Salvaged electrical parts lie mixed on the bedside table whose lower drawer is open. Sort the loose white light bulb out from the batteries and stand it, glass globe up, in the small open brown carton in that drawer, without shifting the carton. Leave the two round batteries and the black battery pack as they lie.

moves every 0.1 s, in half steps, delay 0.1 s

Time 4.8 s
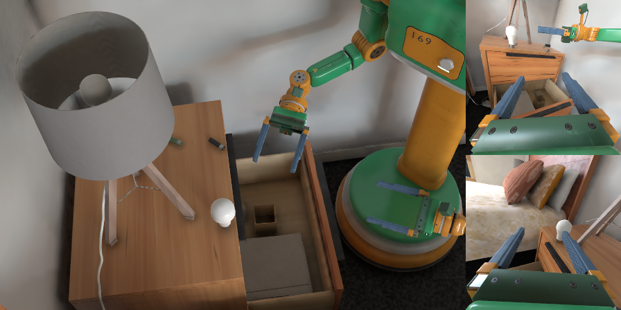C555 R504778427476518405403496524080e560758506 L562800419409508540536470588080e625757427

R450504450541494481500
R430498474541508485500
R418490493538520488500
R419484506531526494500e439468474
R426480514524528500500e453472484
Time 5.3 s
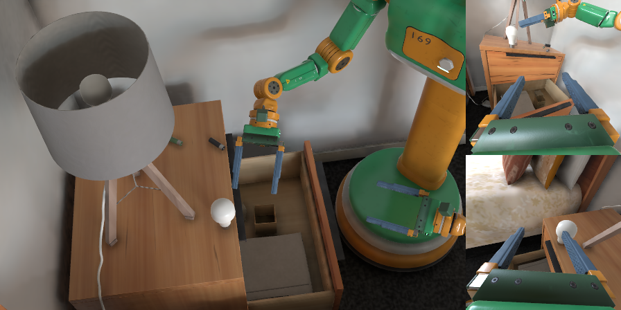C555 R487778417480553418404504526080e539751496 L562800419409508540536470588080e625757427

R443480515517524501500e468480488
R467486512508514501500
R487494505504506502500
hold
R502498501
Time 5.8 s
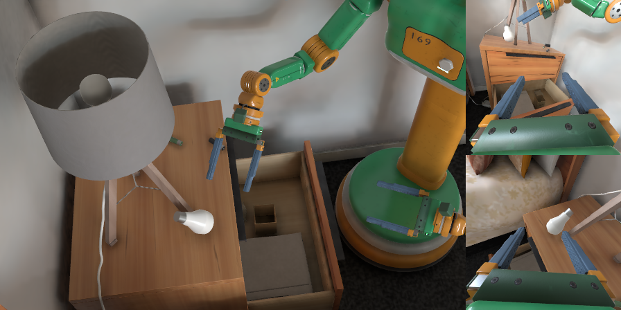C555 R477775419469562428408500540080e534748494 L562800419409508540536470588080e625757427

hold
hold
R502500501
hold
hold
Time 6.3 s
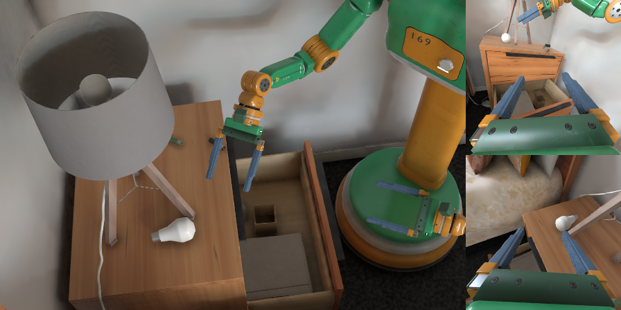C555 R477775420469562428408500540080e534748494 L562800419409508540536470588080e625757427

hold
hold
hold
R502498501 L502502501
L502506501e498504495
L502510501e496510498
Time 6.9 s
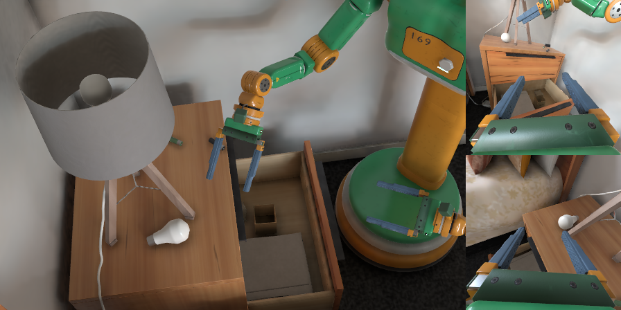C555 R477775419469562428408500540080e534749494 L562801419409508540536470588080e625757426

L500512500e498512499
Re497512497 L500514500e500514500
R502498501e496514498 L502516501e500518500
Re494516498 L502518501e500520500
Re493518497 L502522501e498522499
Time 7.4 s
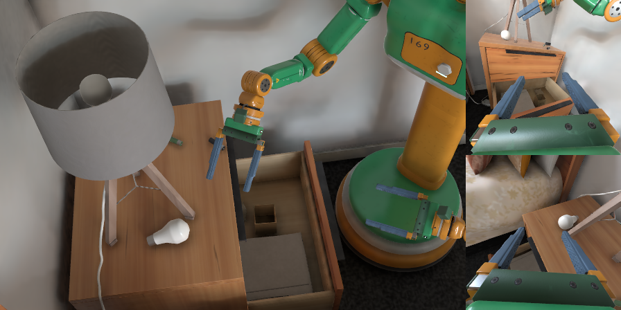C555 R477775420469562428408500540080e533752494 L562805419409508540536470588080e625762427

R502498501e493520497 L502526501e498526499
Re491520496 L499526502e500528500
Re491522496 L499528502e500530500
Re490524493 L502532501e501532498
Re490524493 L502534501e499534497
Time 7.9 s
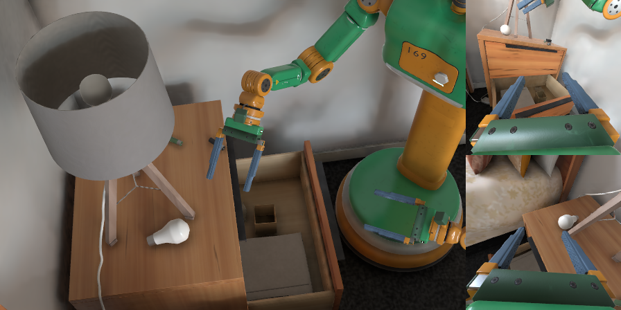C555 R477775420468562428408500540080e531758493 L562813419409508540536470588080e625769427

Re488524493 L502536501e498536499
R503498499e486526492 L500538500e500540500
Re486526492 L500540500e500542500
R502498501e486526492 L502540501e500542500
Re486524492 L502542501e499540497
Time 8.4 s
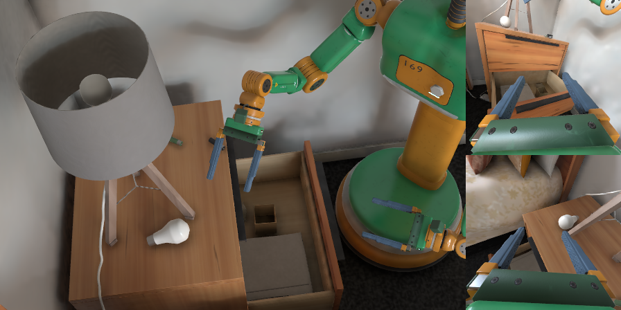C555 R477775419468562428408500540080e528765491 L562823419409508540536470588080e625780427

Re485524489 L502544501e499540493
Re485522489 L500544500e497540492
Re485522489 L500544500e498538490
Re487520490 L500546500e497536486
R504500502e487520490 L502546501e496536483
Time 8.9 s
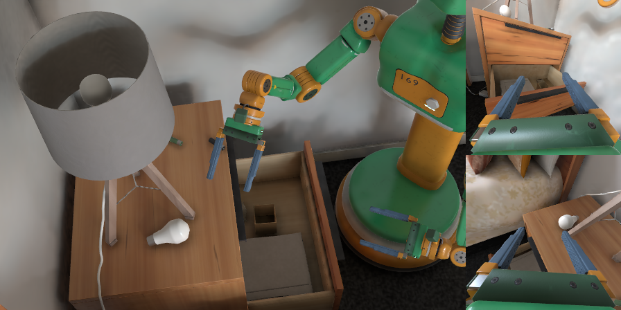C555 R477774419468562428408500540080e524771488 L562836419409507540536470588080e625790424

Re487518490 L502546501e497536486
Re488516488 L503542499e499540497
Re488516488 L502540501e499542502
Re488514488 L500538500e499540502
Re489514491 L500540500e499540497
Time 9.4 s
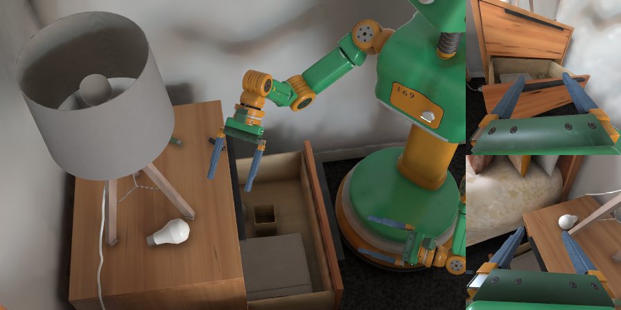C555 R477774419468562428408500540080e521775485 L562847419409507540536470588080e624801423

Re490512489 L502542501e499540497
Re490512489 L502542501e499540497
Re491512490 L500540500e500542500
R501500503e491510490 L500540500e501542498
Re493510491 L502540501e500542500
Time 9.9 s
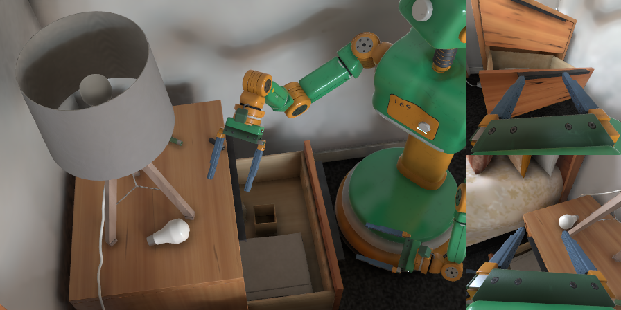C555 R477775420469562428408500540080e518778483 L562858419409508540536470588080e624812423

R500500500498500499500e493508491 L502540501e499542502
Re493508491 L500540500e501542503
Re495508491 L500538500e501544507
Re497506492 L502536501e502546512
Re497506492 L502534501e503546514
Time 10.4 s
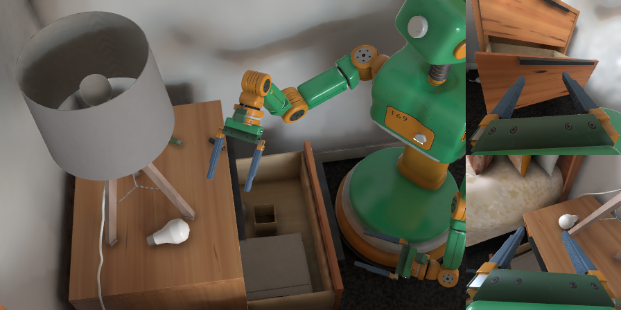C555 R477775419469562428408500540080e516780480 L562869419409508540536470588080e625824424

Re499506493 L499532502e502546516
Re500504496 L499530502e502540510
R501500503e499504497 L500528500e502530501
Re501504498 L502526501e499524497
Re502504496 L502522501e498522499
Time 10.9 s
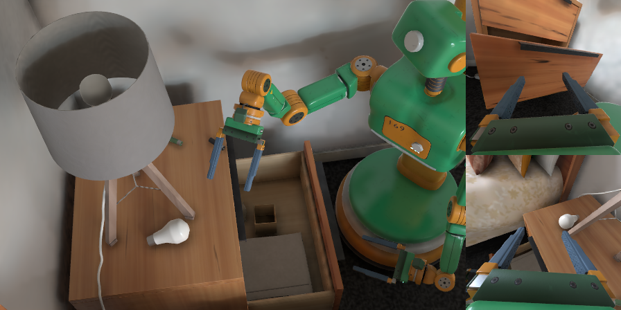C555 R477775420469562428408500540080e516781479 L562877419409508540536470588080e625833427

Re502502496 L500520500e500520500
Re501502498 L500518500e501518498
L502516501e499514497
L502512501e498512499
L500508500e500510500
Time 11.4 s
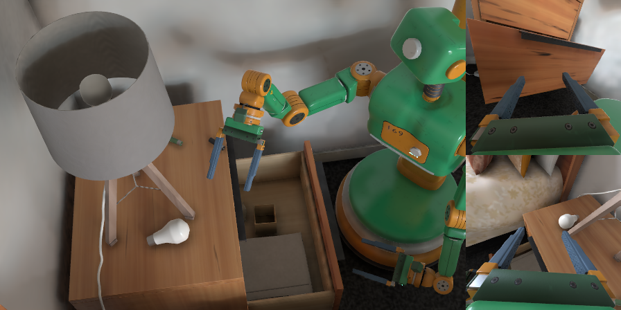C555 R477775419469562428408500540080e516781479 L562882419409508540536470588080e625838427

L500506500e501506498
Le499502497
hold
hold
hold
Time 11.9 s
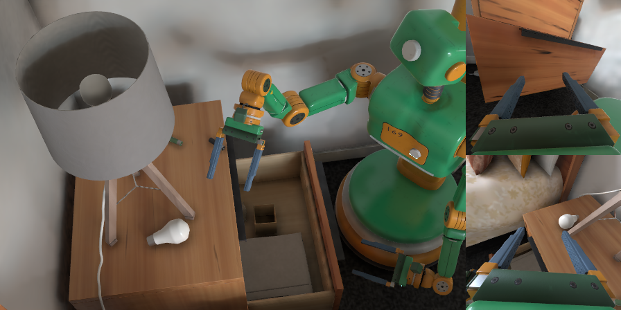C555 R477775419469562428408500540080e517781479 L562882419409508540536470588080e625839427

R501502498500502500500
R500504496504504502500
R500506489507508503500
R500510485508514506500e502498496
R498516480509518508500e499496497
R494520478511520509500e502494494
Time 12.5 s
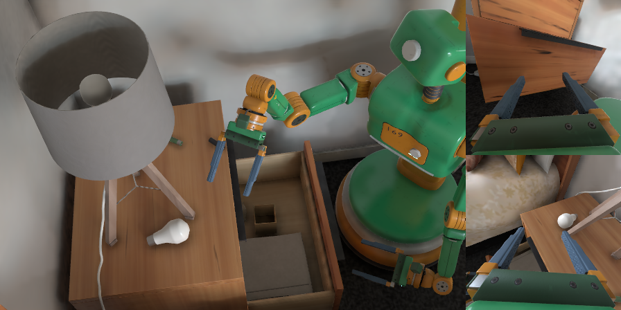C555 R476777417461565434412495547080e517780477 L562882419409508540536470588080e625839427

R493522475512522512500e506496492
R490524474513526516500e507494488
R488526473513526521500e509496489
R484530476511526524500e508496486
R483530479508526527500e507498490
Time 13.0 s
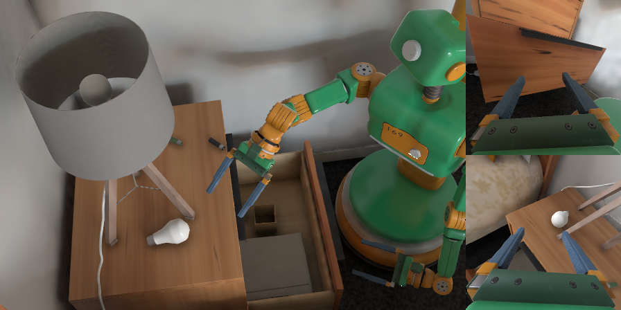C555 R473783410438563454427475564080e519779474 L562882419409508540536470588080e625839427

R479530482506522531500e505498493
R478530486504518532500e503500493
R476528490504516532500e506500492
R475526493503512529500e505498493
R472522499503508529500e502500494
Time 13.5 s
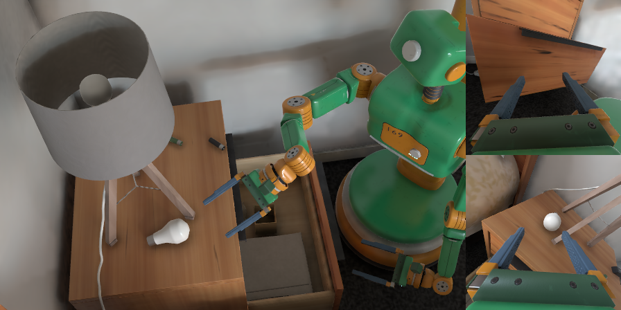C555 R467790405414542471452453575080e521778472 L562882419409508540536470588080e625839427

R475520502501506527500e502500494
R477518503503504523500e503502497
R478514506503502519500e503498499
R482510507502500516500e500498500
R486508507502500512500
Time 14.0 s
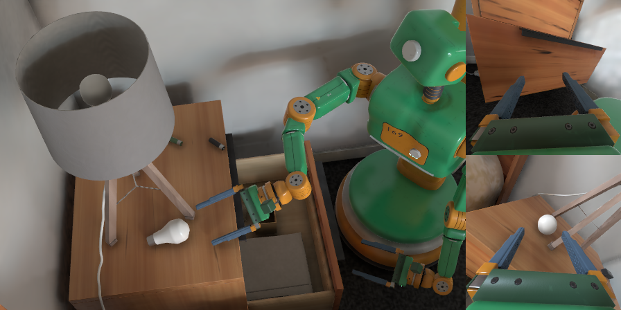C555 R460794406405521476468443575080e521778471 L562882419409508540536470588080e625839427

R491506505501500507500
Re502500496
hold
hold
hold
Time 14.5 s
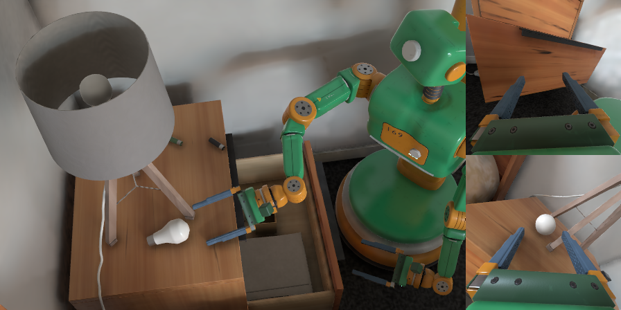C555 R458795406405517476470441575080e521778471 L562882419409508540536470588080e625839427

hold
hold
R501498503
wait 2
R501498503501498503481
R499496502e501492503
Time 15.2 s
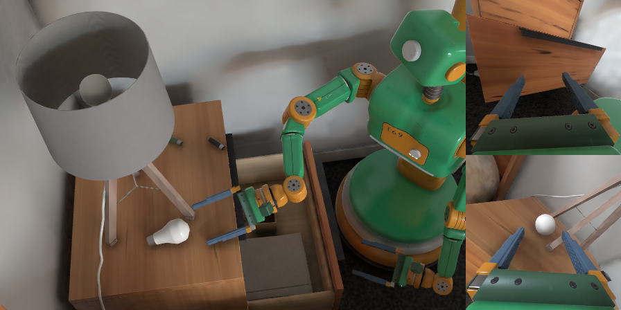C555 R458795406405517475470440575066e521778472 L562882419409508540536470588080e625839427

R495496502501498503500e502490501
R493494501503498503500e502494501
R489496500503498503500e503498499
R487498499501498503500
R484500497
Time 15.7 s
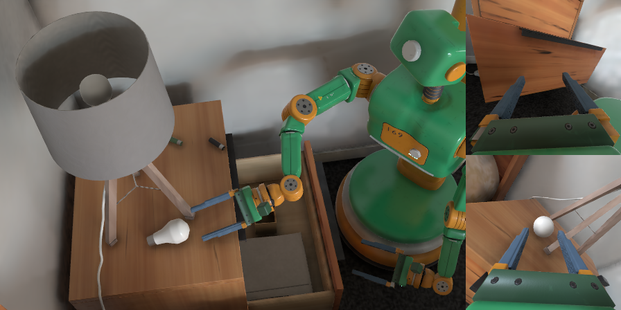C555 R456794406405514473470438573061e521777472 L562882419409508540536470588080e625839427

R480500496
R479500493
R481502494
R484502497
R489500500
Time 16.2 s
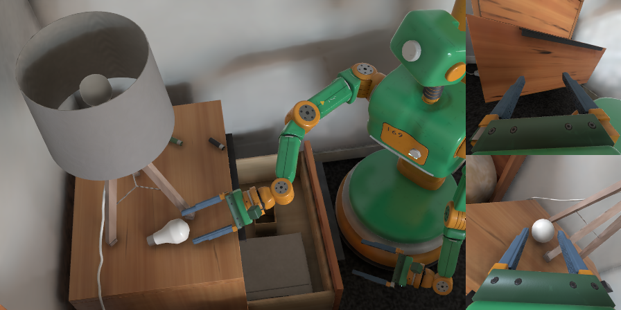C555 R450795404405514474470438573061e523780469 L562882419409508540536470588080e625839427

R496500500
hold
hold
R496500500500498500500
R489502500
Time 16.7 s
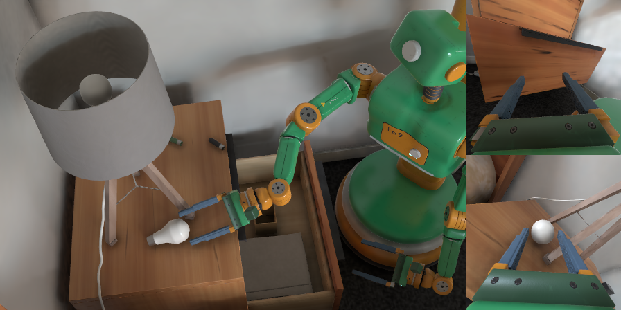C555 R449795404405515473470438573061e524780468 L562882419409508540536470588080e625839427

R487504499
R488504497
R487502499
R491500500
R496500500
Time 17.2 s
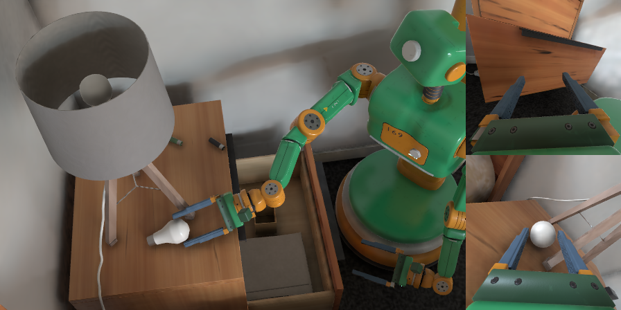C555 R445796403405515473470438572061e526783465 L562882419409508540536470588080e625839427

R497500501497500501500
R499500502
hold
hold
R503498503500500500495
